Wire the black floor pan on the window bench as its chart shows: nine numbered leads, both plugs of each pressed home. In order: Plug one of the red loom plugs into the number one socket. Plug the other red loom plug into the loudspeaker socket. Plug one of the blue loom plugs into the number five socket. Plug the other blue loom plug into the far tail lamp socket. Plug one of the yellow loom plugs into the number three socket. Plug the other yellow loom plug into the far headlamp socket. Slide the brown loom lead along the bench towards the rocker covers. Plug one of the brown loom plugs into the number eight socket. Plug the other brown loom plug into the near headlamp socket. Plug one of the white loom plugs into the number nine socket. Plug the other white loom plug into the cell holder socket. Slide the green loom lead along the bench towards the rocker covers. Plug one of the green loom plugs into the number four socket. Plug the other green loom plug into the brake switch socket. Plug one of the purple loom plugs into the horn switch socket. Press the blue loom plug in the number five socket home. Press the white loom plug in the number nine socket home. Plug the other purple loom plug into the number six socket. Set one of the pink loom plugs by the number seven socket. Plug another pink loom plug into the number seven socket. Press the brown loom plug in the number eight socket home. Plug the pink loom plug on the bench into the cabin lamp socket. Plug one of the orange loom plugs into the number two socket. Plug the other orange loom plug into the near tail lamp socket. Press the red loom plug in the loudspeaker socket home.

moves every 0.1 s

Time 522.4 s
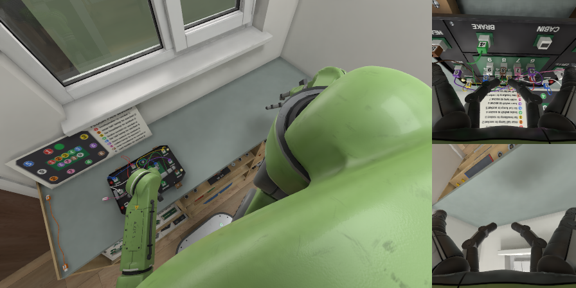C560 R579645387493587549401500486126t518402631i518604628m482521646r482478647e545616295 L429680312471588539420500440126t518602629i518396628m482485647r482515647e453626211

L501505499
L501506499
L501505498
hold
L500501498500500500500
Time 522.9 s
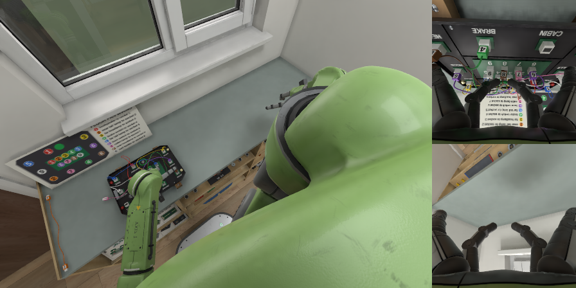C560 R579645387493587549401500486126t518402631i518604628m482521646r482478647e545616295 L429682312471588539420500440126t518602629i518395627m482486647r482515647e453626211

hold
hold
L500500499m500508499r500491499
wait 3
Lr500497499
Lr500495498
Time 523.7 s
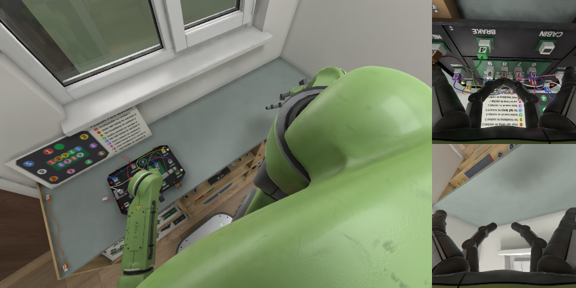C560 R579644387493587549401500486126t518402631i518604628m482521646r482478647e545616295 L429682312471588539420500440126t518602629i518395627m482492646r482508646e453626211

Lr500494497
Lt500501500r500493497
Lm500505498r500493496
Lm500507497r500492496
Lm500510496
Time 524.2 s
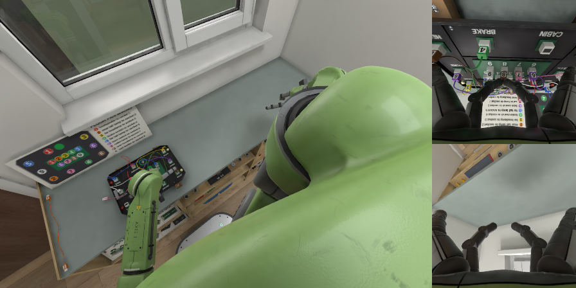C560 R579644387493587549401500486126t518402631i518604628m482521646r482478647e545616295 L429682312471588539420500440126t518603629i518395627m482491646r482507645e453626211

Lm500512495
Lm500514494r500491496
L499501499m500516493r500490496
L499502499
L498502499
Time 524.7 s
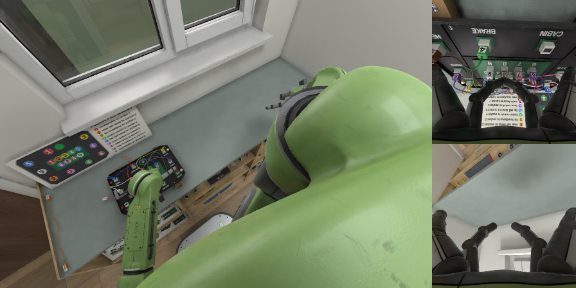C560 R579644387493587549401500486126t518402631i518604628m482521646r482478647e544616295 L429682312471587539420500440126t518603629i518395627m482493646r482508646e453626211

Lm500502499r500498499
Lm500503498r500496499
L499502498m500504497r500494498
Lr500493497
Lm500507496r500492497
